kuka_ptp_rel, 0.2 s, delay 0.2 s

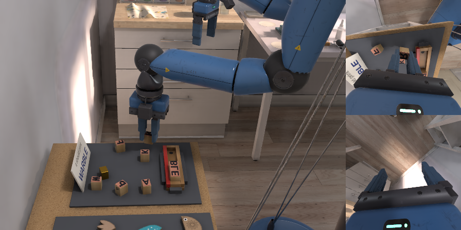R joints -9 16 97 0 -113 9, 515 -143 200, 0 0 -100, 0 100 0, 94. L joints 10 3 87 0 -90 98, 449 282 57, 0 0 -100, -95 -31 0, 23. Torso joints 817. Base. Camera -35 998 651, 43 -74 -52, -85 -52 4

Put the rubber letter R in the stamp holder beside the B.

R: PTP_REL {A1 0.00, A2 -0.06, A3 0.13, A4 0.00, A5 -0.04, A6 0.00}
L: PTP_REL {A1 0.72, A2 -1.82, A3 2.82, A4 0.07, A5 -0.62, A6 -18.39}
L: GRIP(0.0)
